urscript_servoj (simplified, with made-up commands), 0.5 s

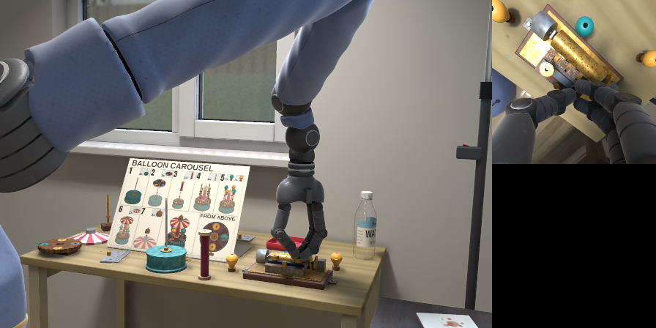R joints 129 40 -147 105 -54 21 -167, 764 -373 75, 0 1 -100, 69 -72 0, 0, tips 0 -8 174, 15 10 177, -15 10 177. Torso joints 454. Camera -419 -803 446, 89 43 -14, 43 -90 2
servoj([2.2449, 0.6912, -2.5606, 1.8245, -0.9456, 0.3590, -2.9084])
rq_move(255)
set_thumb([0.000, -0.008, 0.174])
set_index([0.015, 0.010, 0.177])
set_middle([-0.015, 0.010, 0.177])
set_torso([0.454])

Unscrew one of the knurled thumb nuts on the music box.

servoj([2.2202, 0.7169, -2.5125, 1.8220, -0.9878, 0.3406, -2.8006])
rq_move(223)
set_thumb([0.000, -0.023, 0.177])
set_index([0.015, 0.021, 0.178])
set_middle([-0.015, 0.021, 0.178])
